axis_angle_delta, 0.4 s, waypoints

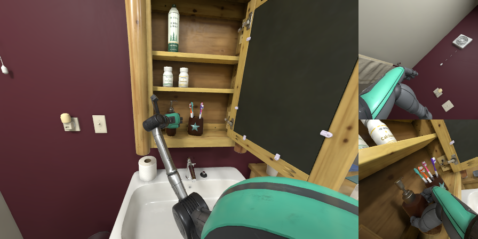R 534 -554 406, 77 -56 -31, -57 -82 8, 47, tips 16 22 124, 20 84 126, 3 85 125, -13 85 121, -27 81 109. L 519 331 490, 45 -89 -8, -89 -45 -8, 96, tips 15 12 123, 21 -106 124, 4 -106 125, -13 -107 122, -28 -104 102. Camera 82 -73 593, 60 -75 -28, -77 -63 4

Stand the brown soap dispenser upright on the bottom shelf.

right position: 0.0 0.0 -0.3; rotation: -0.89 -0.45 0.01 0.2; gripper: 3.3; thumb: 0.2 3.4 -1.2; index: 0.0 -2.0 -0.2; middle: 0.2 -1.0 -0.1; ring: 0.1 -0.5 0.1; little: -0.1 0.0 0.0
left position: 0.0 0.0 0.0
